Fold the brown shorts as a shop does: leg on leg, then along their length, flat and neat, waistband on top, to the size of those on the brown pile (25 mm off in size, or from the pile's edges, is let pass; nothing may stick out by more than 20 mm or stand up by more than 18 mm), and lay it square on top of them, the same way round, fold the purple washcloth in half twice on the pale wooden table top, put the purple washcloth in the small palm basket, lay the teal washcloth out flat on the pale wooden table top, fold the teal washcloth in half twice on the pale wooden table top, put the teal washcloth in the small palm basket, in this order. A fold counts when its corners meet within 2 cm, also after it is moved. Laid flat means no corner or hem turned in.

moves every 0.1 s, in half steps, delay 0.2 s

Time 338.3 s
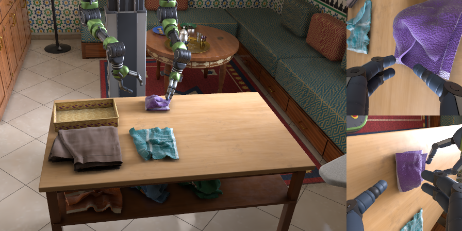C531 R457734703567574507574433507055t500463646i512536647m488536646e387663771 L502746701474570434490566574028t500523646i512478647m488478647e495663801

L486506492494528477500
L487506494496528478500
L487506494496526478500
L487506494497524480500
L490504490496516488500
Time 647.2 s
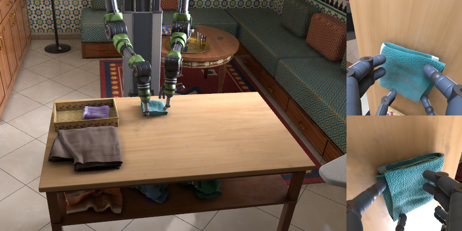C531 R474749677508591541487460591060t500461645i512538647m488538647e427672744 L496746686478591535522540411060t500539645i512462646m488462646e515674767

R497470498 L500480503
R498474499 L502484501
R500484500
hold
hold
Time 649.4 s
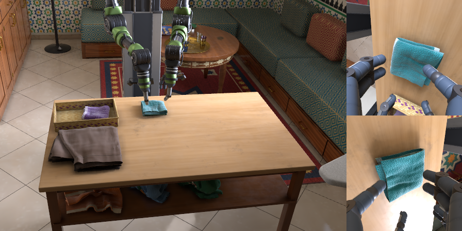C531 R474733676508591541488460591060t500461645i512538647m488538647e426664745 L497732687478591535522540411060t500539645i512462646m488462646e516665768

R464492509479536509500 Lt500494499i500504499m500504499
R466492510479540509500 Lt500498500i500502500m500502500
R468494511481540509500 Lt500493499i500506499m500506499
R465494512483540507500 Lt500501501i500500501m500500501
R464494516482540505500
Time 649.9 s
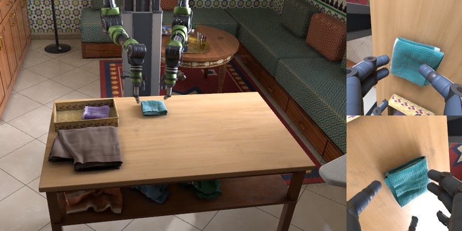C531 R464731677510596525513474596075t500453645i512545647m488545647e420667757 L497732687478591535522540411046t500532645i512469646m488468646e516665768

R462494520482540505500
R462494522483542503500 Lt500501500i500499500m500499500
R462494522483542503500
R461496524483542500500 L499502502
R462496527484542499500 L496502502498500499500
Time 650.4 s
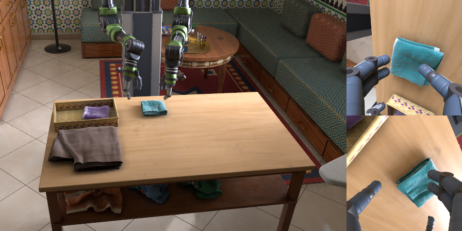C531 R456729680511599509540487590075t500453645i512545647m488545647e414669767 L497732687478591535522540411046t500532646i512469647m488469647e516665768

R462498530485542497500 L493504503
R463498532485544497500 L491504506497502498500
R463498535486544495500 L491506506496502499500
R464498538486542492500 L490506508494502498500
R465498539486542492500 L488506506494500498500
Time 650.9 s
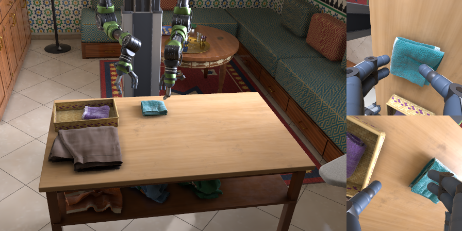C531 R447728686513599491571497571075t500453645i512545647m488545647e408669778 L496732687478591534522539411047t500532646i512469647m488468647e515666769

R467500540487542491500 L487506505495500497500
R469502544487542491500 L487508505493500495500
R471502545488542489500 L487510505493502495500
R474504548488542486500 L485510507493502495500
R478504548489542485500 L487510508493502495500
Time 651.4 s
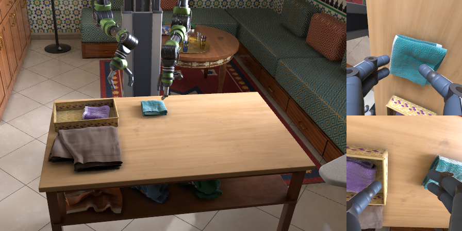C531 R439727694514596476590498543075t500453645i512545647m488545647e402668788 L493733688481593530523534409047t500532646i512469647m488468647e515666771

R480504549489542485500 L487512508492502497500
R482506551489540485500 L485514507492502497500
R483508552490540483500 L485516507491502496500
R486508551491540481500 L485516507492502494500
R490508552489540480500 L487516508492502494500
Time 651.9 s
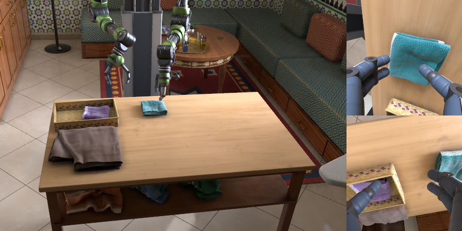C531 R434728704514592462599490513075t500453645i512545647m488545647e394665798 L490736689484595525522529407047t500532646i512469647m488468647e514667774

R493510551489538480500 L488516506492502494500
R498512552491538479500 L488520506491502496500
R500512552492536477500 L488520506491502496500
R502512550492536477500 L488522506491502496500
R506512548493536475500 L491520506492502494500
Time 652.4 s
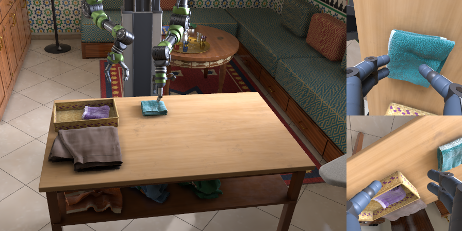C531 R431729716514586451595475484075t500453645i512545647m488545647e384660803 L487739690489597519522522405047t500532646i512469647m488468647e514668777

R507512546493536475500 L491522506493502495500
R509512546493534475500 L492522504493502495500
R511514544493534475500 L492522504492502497500
R510514541494534474500 L495522504491502496500
R512514538495532472500 L495522504492502497500
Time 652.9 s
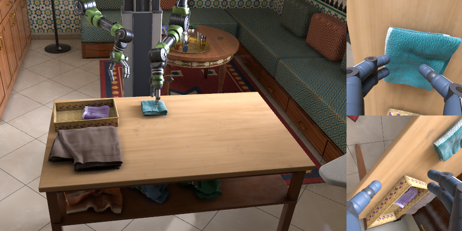C531 R432731725514580442583458462075t500453645i512545647m488545647e373657802 L485743691492599514521516403047t500532646i512469647m488468647e514668779

R514512536495532472500 L495520504493502495500
R515512535495530472500 L497520505493502495500
R515512530493530471500 L497520505
R515512528495530472500 L498518503495500497500
R513512526495530472500 L499516502494500498500
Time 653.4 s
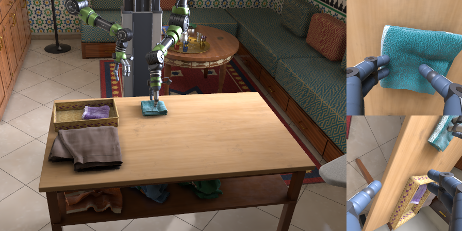C531 R435734734514574434557439445075t500453645i512545647m488545647e364654795 L483748691496600508520509402047t500532646i512469647m488468647e513668780

R513510524495528472500 L499516502495502497500
R512510521495526472500 L500516503497502498500
R510508517496526471500 L499512502497500498500
R508506513495524472500 L499510502496500499500
R504504508497516480500 L500508503
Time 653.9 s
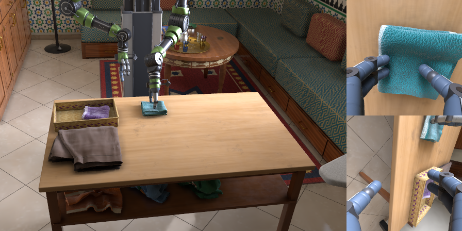C531 R438736739514567427529427438075t500453645i512545647m488545647e358652783 L483752691499600505519505402047t500532646i512468647m488468647e513668781

hold
hold
hold
R500502503500500500500
Li500501500
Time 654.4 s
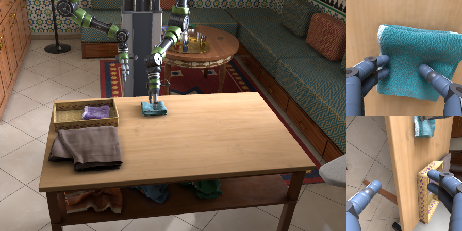C531 R439736741514564424512423437075t500453645i512545647m488545647e356651777 L483753691499600503519503402047t500533645i512468647m488469647e513668781

L500504500500494500500
L497502500500480500500
L496502502500470500500
L496502502500464500500
L496504502500462500500
L496502502500460500500
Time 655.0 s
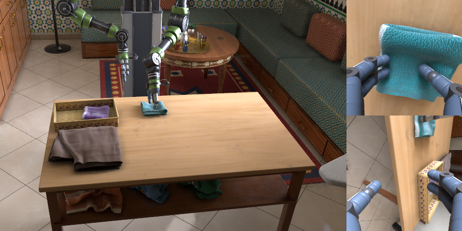C531 R439737741514564424512423437075t500453645i512545647m488545647e356651777 L482753691499600503528503404047t500533645i512468647m488469647e512668780

L495502504500460500500
L495502504500460500500
L495504504500460500500
L495502504500460500500
L494504505501460498500
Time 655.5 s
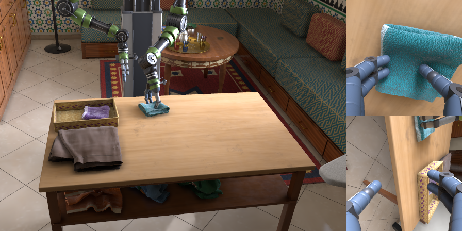C531 R439737741514564425512423437075t500453645i512545647m488545647e356651777 L481753692498600502556503417047t500533645i512469647m488469647e510667777

L495502507502460501500
L495502507502458501500
L497504508500458500500
R503502502 L495502507500458500500
L495502507500458500500
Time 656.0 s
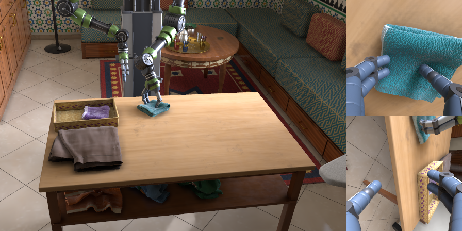C531 R439737741514564425512423437075t500453645i512545647m488545647e356651777 L480753693497600502581504442047t500533645i512469647m488469647e507666773

L495502507500456500500
L497504508500456500500
L497502508502456501500
L498502510502458501500
L496502509500456500500
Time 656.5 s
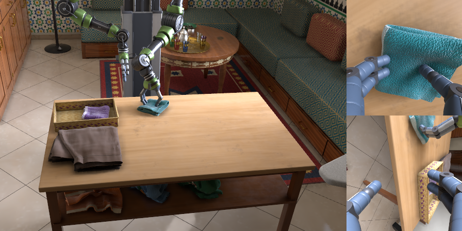C531 R439737741514564425512423437075t500453645i512545647m488545647e356651777 L479753694497600500596503472047t500533645i512469647m488469647e504664768

L498504510500456500500
L498502510500456500500
L499502512502456501500
L499504512502456501500
L499504512502456501500
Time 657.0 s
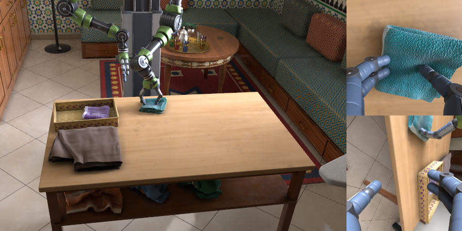C531 R439737741514564425512423437075t500453645i512545647m488545647e356651777 L478752696497600499600504506047t500533645i512469647m488469647e501662764

L499502512500456500500
L500502514500456500500
L500504514500456500500
L500504514502456501500
L501502516502456501500
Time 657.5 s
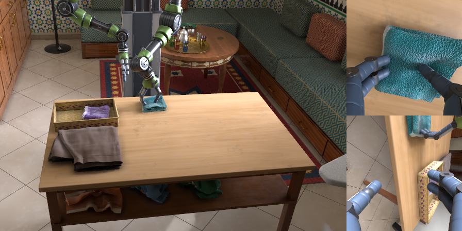C531 R439737741514564425512423437075t500453645i512545647m488545647e356651777 L477753698497600498592504540047t500533645i512469647m488469647e501661761

L501502516499456502500
L500502517499456502500
L502502518499458502500t500501500
L502502518499458502500
L502504518499458502500
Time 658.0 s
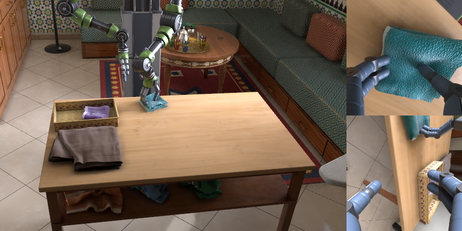C531 R439737741514564425512423437075t500453645i512545647m488545647e356651777 L477752702497600497573504569047t500532645i512469647m488468647e502661761

L501504520499458502500
L501502520499458502500
L502502521499458502500
L502502521499458502500
L502502521499460502500
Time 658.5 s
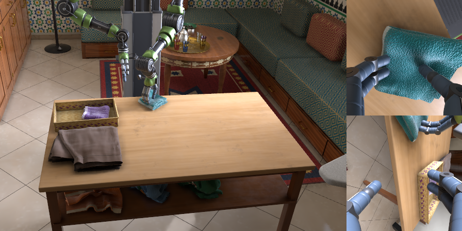C531 R439737741514564425512423437075t500453645i512545647m488545647e356651777 L477752706498600495546506589047t500533645i512469647m488468647e504663764

L501502523499460502500
L501502523499460502500
L501504523499460502500
L501504523499462502500
L503504524499462502500t500501501
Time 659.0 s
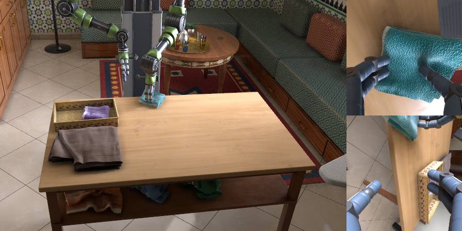C531 R439737741514564425512423437075t500453645i512545647m488545647e356651777 L477752710499600494516506599047t500533645i512469647m488468647e508665769

L503502524498462499500
L502502526498462499500
L501502520500470500500
Lt500501500
hold
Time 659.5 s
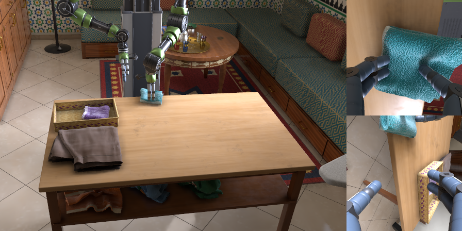C531 R439737741514564425512423437075t500453645i512545647m488545647e356651777 L477752715501600493486507599047t500532646i512469647m488468647e511667776

hold
L502504501499494502500
L503504502499488502500
L505502503500484500500
L505502503498482499500
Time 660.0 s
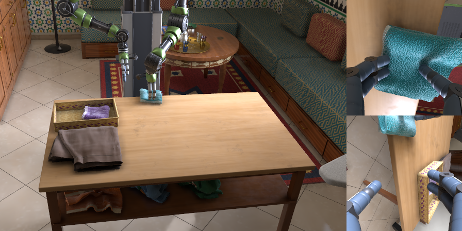C531 R439737741514564425512423437075t500453645i512545647m488545647e356651777 L478752716501600493480507598047t500532646i512469647m488468647e512667778

L505504503498482499500
L503504502500484500500t500501499
hold
hold
L502502501t500501500
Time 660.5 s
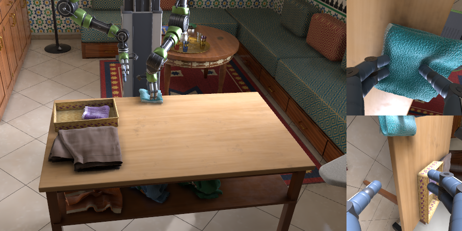C531 R439737741514564424512423437075t500453645i512545647m488545647e356651777 L478752717502600493467507594047t500533645i512469647m488468647e513668779

hold
hold
hold
Lt500500501
L502504501
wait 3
L502496501497500500500
L502490501494500501500
L502484501494500501500
L502484501493500500500
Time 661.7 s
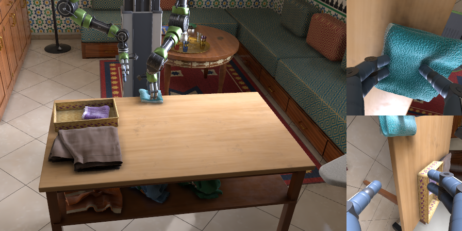C531 R439737741514564425512423437075t500453645i512545647m488545647e356651777 L479752717502600493467507594047t500533646i512469647m488468647e513668780

L502484501490502498500
L503484500485504497500
L506484499485504497500
L508482499485504497500
L511480498488506496500
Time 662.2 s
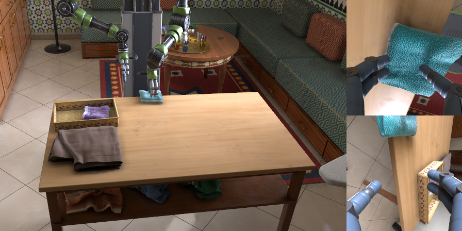C531 R439737741514564425512423437075t500453645i512545647m488545647e356651777 L479748716503599486468514594047t500533646i512469647m488468647e515669784

L514478498488506496500
R506502502 L517476497488504496500
R510504502 L520476497489504495500
R518506503 L525476496491504496500
R522506503 L529476493490504498500
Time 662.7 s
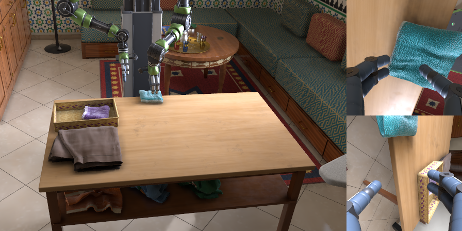C531 R439737741514564424512423437075t500453645i512545647m488545647e356652777 L481743715505597476472524593047t500533646i512469647m488468647e517669790

R528508505 L535476495490504498500
R533510506 L539476493490504498500
R537512506 L545476495491504496500
R543510505 L551476494491502496500
R547512506 L555478495491502496500
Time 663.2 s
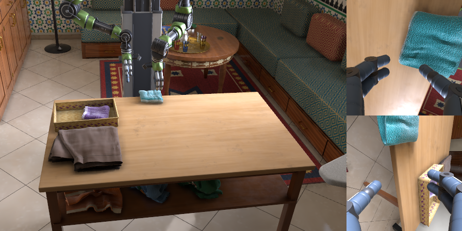C531 R444738741514564424512423437075t500453645i512545647m488545647e360654775 L488737714506595468475532591047t500533646i512469647m488468647e519669795

R549512507 L558480494491502496500
R550514508 L561480494490504498500
R550514508 L565482494490504498500
R553514508 L567484495491504496500
R553514508 L569486495491502496500
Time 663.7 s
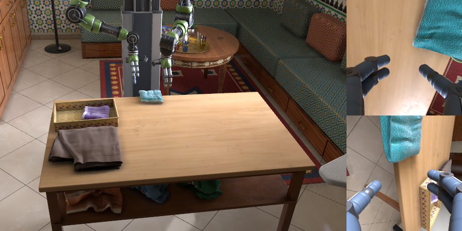C531 R454740743514564424512423437075t500453645i512545647m488545647e369659773 L500731712508592461478539589047t500533646i512469647m488468647e521669801

R551514507 L568486497491502496500
R550514508 L569488495491502496500
R546514508 L568490497491504496500
R544512507 L566492497491504496500
R540510506 L563492498
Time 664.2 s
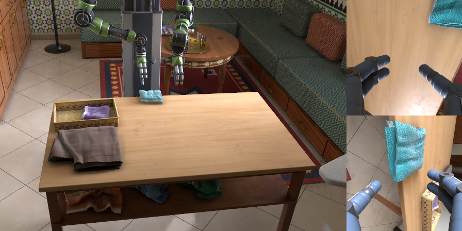C531 R466743744514564424512423437075t500453645i512545647m488545647e380664772 L516727710508589455481546587047t500533646i512469647m488468647e520669806

R537510506 L558494497
R531510505 L554496496
R527508504 L547496496
R520508502 L531498497
R517506504 L514500500
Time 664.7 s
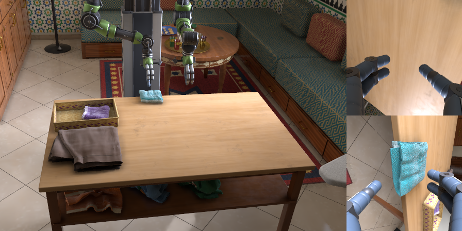C531 R475745745514564424512423437075t500453645i512545647m488545647e389667772 L530725709509587451484550585047t500533646i512469647m488468647e518668807

hold
R503502502
hold
hold
hold
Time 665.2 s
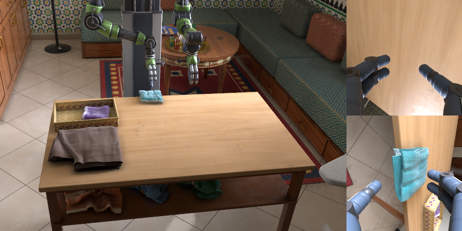C531 R478746746514564424512423437075t500453645i512545647m488545647e392667772 L534725709509587451484550585047t500533646i512469647m488468647e517669806

hold
L497500500
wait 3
R499508502
R497516500
R498522499
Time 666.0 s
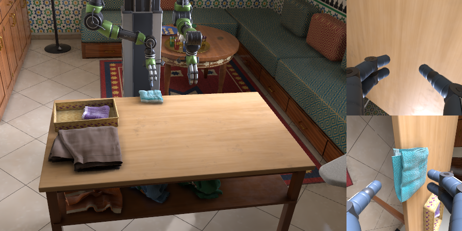C531 R478746745514564424512423437075t500453645i512545647m488545647e392667773 L534725709509587451484550585047t500533646i512469647m488468647e517669806

R498524496
R497528493
R496528492
R495528489
R495526487
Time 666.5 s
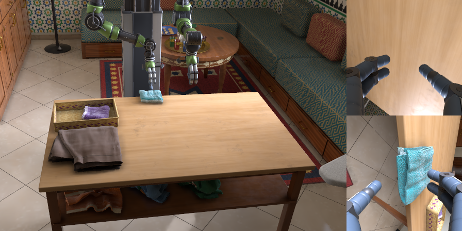C531 R478750744514564424512423437075t500453645i512545647m488545647e393668773 L534725709509587451484550585047t500533646i512469647m488468647e517669806

R495524482
R498520482
R499516484
R499512487
hold
